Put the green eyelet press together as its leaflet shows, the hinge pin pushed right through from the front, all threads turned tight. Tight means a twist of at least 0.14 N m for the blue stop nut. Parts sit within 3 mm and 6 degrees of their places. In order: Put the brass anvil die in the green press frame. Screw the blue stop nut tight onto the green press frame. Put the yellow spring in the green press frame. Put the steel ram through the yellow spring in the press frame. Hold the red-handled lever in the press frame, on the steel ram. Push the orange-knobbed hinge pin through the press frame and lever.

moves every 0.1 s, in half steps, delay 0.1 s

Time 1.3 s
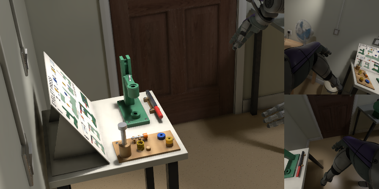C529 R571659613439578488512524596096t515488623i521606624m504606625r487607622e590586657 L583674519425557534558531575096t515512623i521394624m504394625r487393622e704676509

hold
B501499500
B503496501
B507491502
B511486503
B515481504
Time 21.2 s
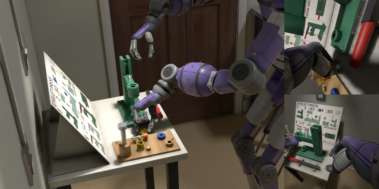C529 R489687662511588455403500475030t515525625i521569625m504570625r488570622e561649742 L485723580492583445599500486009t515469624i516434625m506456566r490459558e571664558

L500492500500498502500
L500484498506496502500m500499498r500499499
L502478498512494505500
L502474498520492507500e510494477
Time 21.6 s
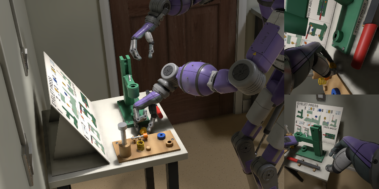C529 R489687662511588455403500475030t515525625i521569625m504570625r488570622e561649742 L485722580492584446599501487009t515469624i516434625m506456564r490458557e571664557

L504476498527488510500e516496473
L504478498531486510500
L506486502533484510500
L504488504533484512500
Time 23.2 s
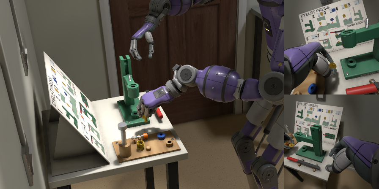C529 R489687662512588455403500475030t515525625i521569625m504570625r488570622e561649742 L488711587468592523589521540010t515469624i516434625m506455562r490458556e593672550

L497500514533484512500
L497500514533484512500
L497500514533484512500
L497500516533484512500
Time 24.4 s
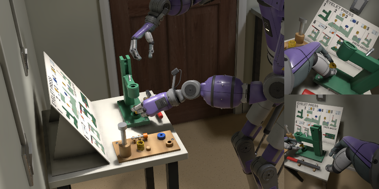C529 R489687662511588455403500475030t515525625i521569625m504570625r488570622e561649742 L480711601437550559568501573010t515469624i516434625m506455562r490458556e600684575

hold
hold
hold
L502500500498500500500
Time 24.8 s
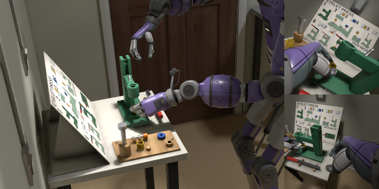C529 R489687662511588455403500475030t515525625i521569625m504570625r488570622e561649742 L478712602436549559568500574009t516469624i516434625m506455562r490457556e599684576

L502502500496500498500
L500504500496500496500
L500508500
L500510500
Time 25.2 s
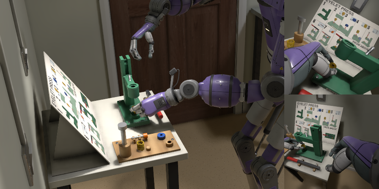C529 R489687662511588455403500475030t515525625i521569625m504570625r488570622e561649742 L479712602437552558568501574009t516469624i516434625m506455562r490457556e599684576

L500510500
L500510500
L500510500
L500510500
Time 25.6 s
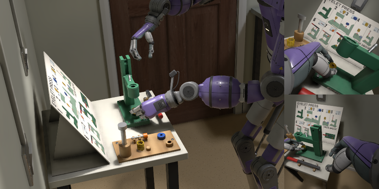C529 R489687662511588455403500475030t515525625i521569625m504570625r488570622e561649742 L479715602437552558568500574009t516469624i516434625m506455562r490457556e599684577

L500506500
L500504500
hold
hold
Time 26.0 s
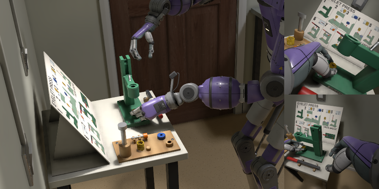C529 R489687662511588455403500475030t515525625i521569625m504570625r488570622e561649742 L479716602437551558568501574010t516469624i516434625m506455562r490457556e599684578

L500500500t501493498i501508498
L500498500t500498499i500503499
Lt500501500i500499500
Lt500501500i500498500
Lt500501500i500498500
L500498498t500502500i500497500
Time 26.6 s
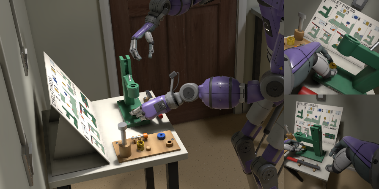C529 R489687662511588455403500475030t515525625i521569625m504570625r488570622e561649742 L479716602437552558568500574012t516471624i516433625m506455562r490457556e599684578

L506498494t500507500i500495500m500500502r500501501
L515496487t500510500i500492500m500501506r500501505
L530490472498500498500i499494500m500501508r500503507
L539482461494502496500t499506500i499496500m500501508r500502507
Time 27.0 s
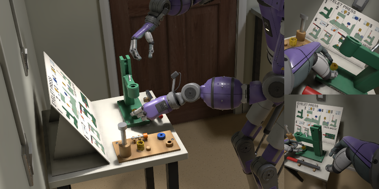C529 R489687662511588454403500475030t515525625i521569625m504570625r488570622e561649742 L481715600437552558568500574023t516479624i516426625m506456566r490458559e600684576

L537480456489504489500m500500506r500501505
L531478458481506483500r500500503e509478426
L525480464475508478500m500500502e493474429
L518482469472508476500e482472441
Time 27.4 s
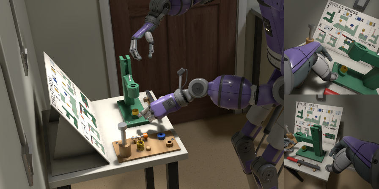C529 R489687662511588454403500475030t515525625i521569625m504570625r488570622e561649742 L489711591444563553570502572028t515483624i515424625m506456573r490460565e606682564

L514484471472508474500
L514482469472508474500
L514484469472508474500
L514484471470508476500
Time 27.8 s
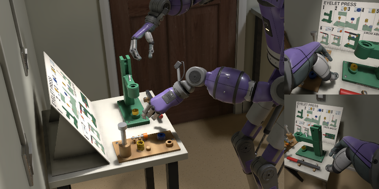C529 R489687662511588455403500475030t515525625i521569625m504570625r488570622e561649742 L493708584460582540574503567028t515483624i515424625m506457574r490460566e601676553

L514484471470508476500
L514484471472508474500
L512484469472508474500
L512486471470508474500
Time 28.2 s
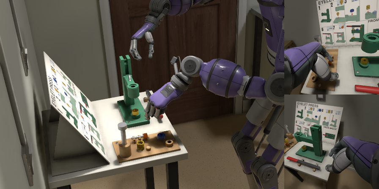C529 R489687662511588455403500475030t515525625i521569625m504570625r488570622e561649742 L496706578476594525578503563028t515483624i515424625m506457574r490460566e595671548

L514488473472508474500e465476486
L514494475474508476500
L509512479481506483500
L505532486487504489500
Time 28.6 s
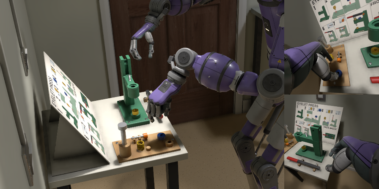C529 R489687662512588455403500475030t515525625i521569625m504570625r488570622e561649742 L500704571494600506582501558028t515483624i515424625m506457574r490460566e588667545

L502548494492502493500
L502556498
L500546500
L500530500
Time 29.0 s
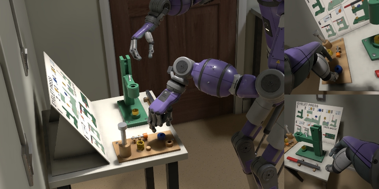C529 R489687662511588455403500475030t515525625i521569625m504570625r488570622e561649742 L501714569500600500583500556028t515483624i515424625m506457574r490460566e588668547

L500514500
hold
hold
hold
L500506500t500495500i500505500
